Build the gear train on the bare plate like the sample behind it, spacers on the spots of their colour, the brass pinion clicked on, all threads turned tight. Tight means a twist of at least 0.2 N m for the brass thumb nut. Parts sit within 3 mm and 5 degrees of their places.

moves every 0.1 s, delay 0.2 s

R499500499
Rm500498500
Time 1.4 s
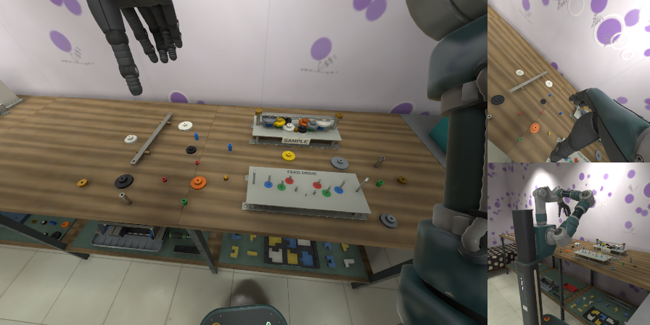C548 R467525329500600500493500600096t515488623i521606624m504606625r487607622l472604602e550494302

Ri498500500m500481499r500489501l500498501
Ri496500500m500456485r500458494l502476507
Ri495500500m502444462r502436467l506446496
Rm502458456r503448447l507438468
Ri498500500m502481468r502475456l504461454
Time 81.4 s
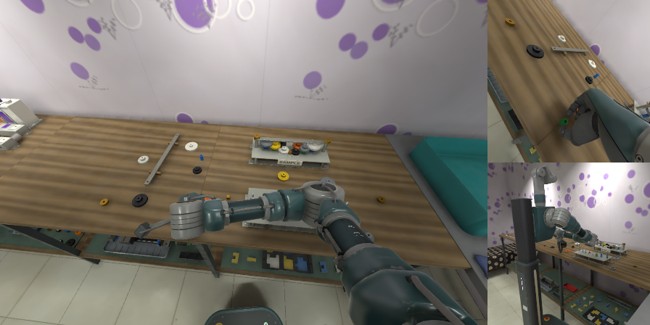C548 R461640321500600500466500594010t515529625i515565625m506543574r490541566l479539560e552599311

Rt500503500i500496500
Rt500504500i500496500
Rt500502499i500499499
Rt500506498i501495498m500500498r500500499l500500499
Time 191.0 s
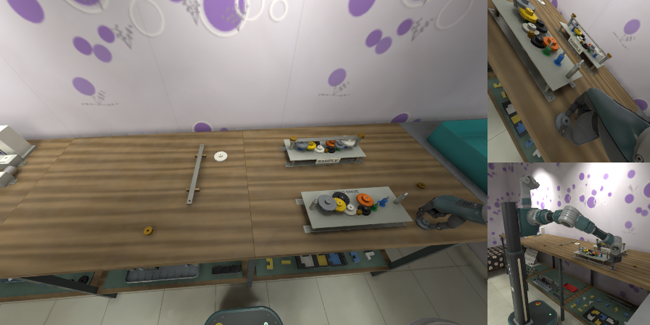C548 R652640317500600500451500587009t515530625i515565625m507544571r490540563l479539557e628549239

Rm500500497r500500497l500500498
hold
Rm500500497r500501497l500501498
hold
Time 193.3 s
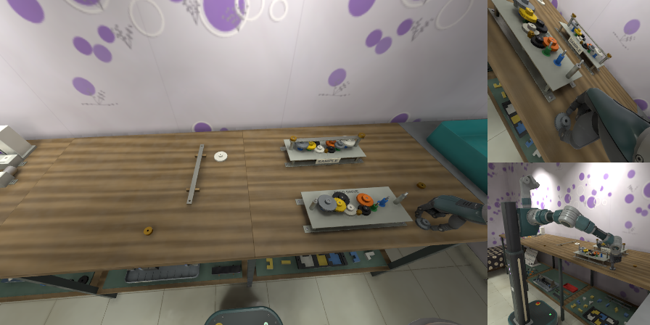C548 R652640317500600500451500587017t515524624i515570625m506543572r490541564l479539559e628549239

R498486499
R498489499
R499494499
hold
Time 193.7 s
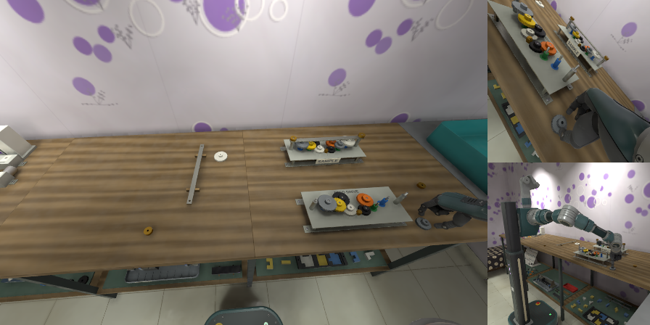C548 R652635317500600500451500587017t515524624i515570625m506543574r490541566l479539560e628547237

hold
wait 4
R499504499
R499510498
R499512498
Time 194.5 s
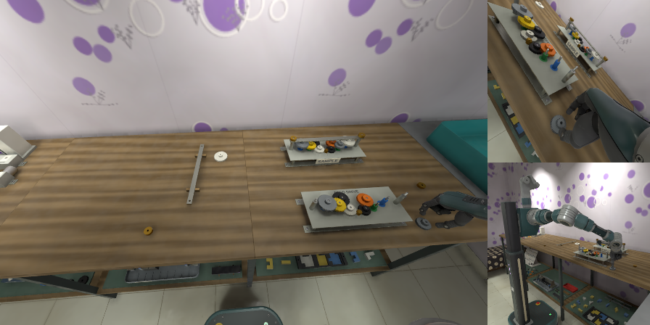C548 R652634317500600500451500587017t515524624i515570625m506543574r490541566l479539560e628547237

R499510499t500503500i500497500
R498506500t500505500i500495500
R498503499t500505500i500495500
Rt500505500i500495500
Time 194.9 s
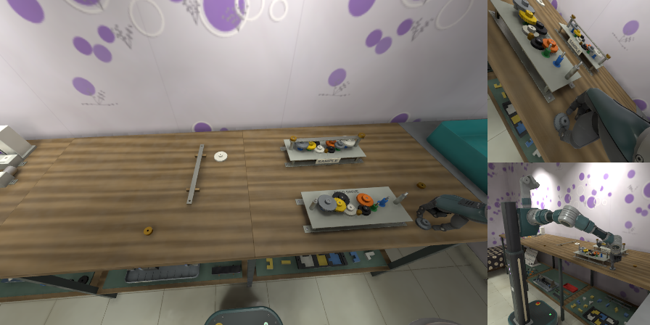C548 R652639317500600500451500587016t515525624i515570625m506543574r490541566l479539560e628548239

Rt500504500i500495500
Rt500504500i500495500
R499499500t501503499i501496499
Rt501507497i501492497m500501498r500500498l500500498
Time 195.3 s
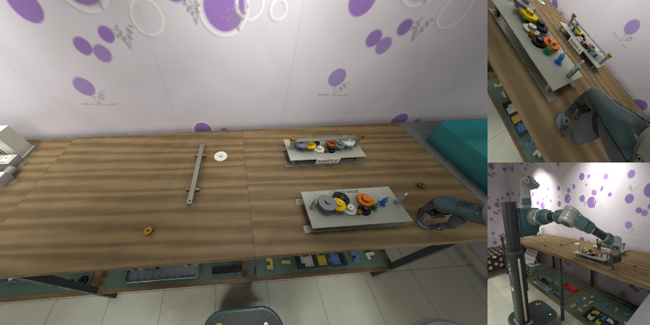C548 R652640317500600500451500587009t515530625i515564626m506543574r490541566l479539560e628549239

Rt501512496i502488496m500500497r500500497l501500497
Rm500500497
Rt501512497m500500497r500500497l501501497
Rm500500497r500500497
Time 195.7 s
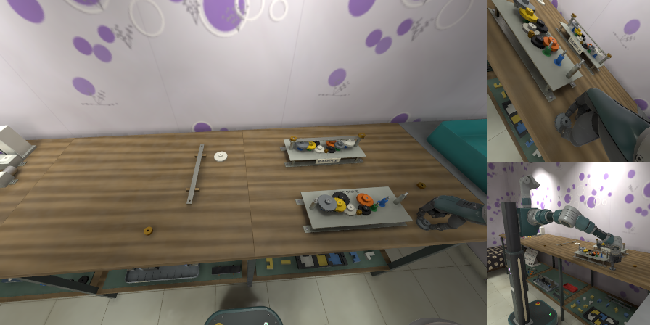C548 R652640317500600500451500587009t515529624i515564626m507543571r490541563l479539557e628549239

Rm500500497l500500498
Rm500500497r500500497l500500498
hold
Rm500500497r500501497l500501498
hold
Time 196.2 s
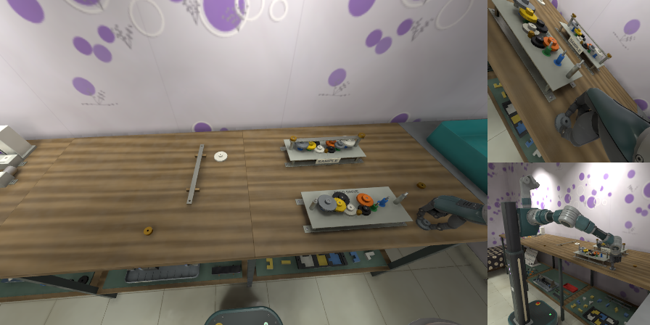C548 R652640317500600500451500587009t515529624i515564626m507544567r490540559l479540554e628549239

Rm500500497l500501498
Rm500501498r499501499
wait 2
Rm500501499r500501499l500501499
hold
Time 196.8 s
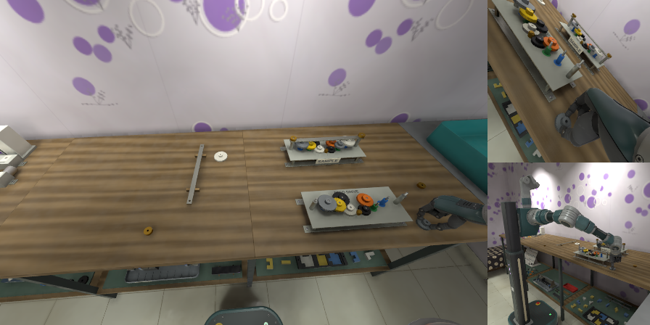C548 R652640317500600500451500587010t515529624i515564626m507545563r490542556l478542551e628549239

hold
R499490499
R499478499
R499462499
R497453499
R487455501500503500500e497490479
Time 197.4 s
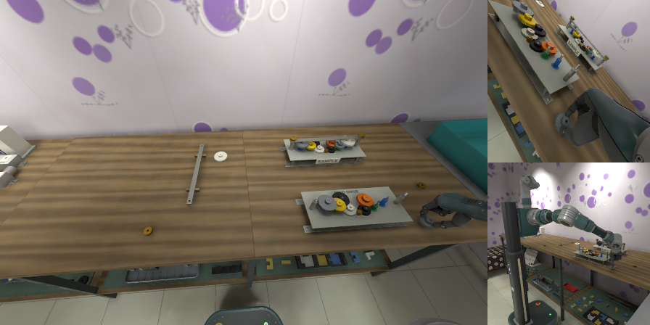C548 R652634317500600500451500587010t515529624i515564626m507545563r490543556l478542551e628547237

R476464503500507500500
R469476506500512500500
R467485506499517500500
R464491508499520500500
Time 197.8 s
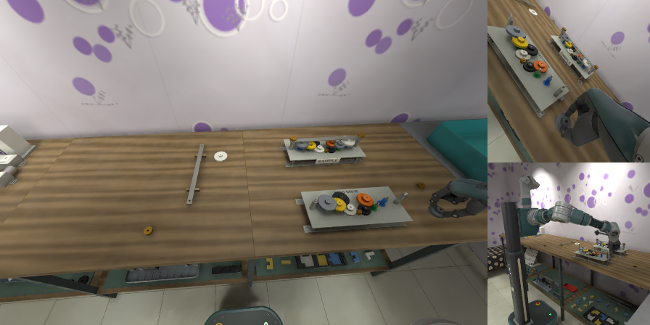C548 R646618318500600500457500590010t515529624i515564626m507545563r490543556l478542551e627542229

R461492508500521500500
R460492509500520501500
R461492508500519501500
R466494508500517500500
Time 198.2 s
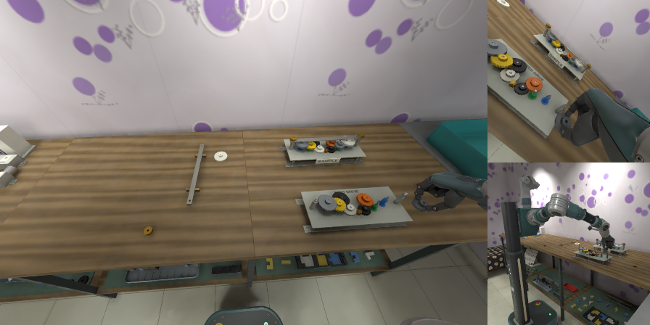C548 R632614321501600500483501598010t515529624i515564626m507545563r490543556l478542551e625533225

R470497506501516500500
R474499505500514501500e496485514
R473501505500513501500e503506506
R472504506501512501500e509522501
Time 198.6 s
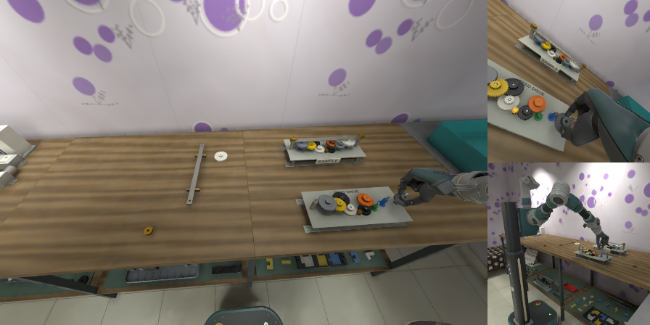C548 R619612324501600500505500600010t515529624i515564626m507545563r490543556l478542551e621518231

R478510504501509500500
R488516502
R496514501
hold
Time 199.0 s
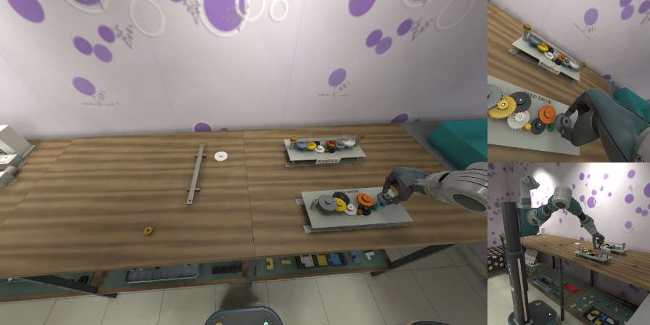C548 R610615326500600500519500598010t515529624i515564626m507545563r490543556l478542551e623523233

hold
hold
hold
R499500499
hold
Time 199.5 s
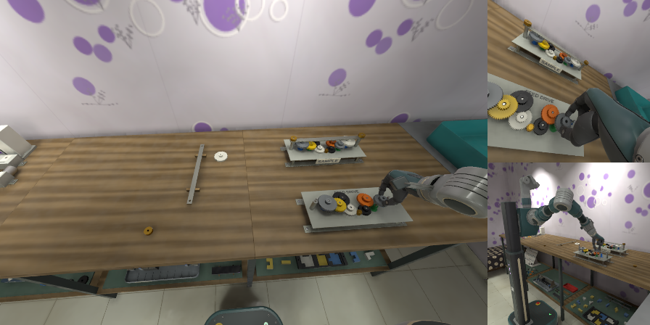C548 R610618327500600500519500598010t515529624i515564626m507545563r490543556l478542551e624526234

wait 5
R501502498501500499500
R502505497
R501506497501500499500
R500505498
R499503499
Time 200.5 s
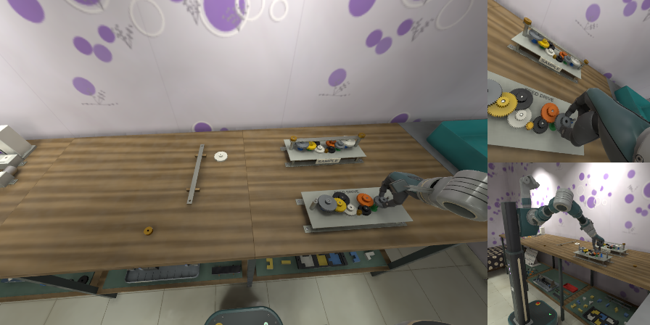C548 R610619326501600501519499598010t515529624i515564626m507545563r490543556l478542551e624527234

hold
hold
hold
hold
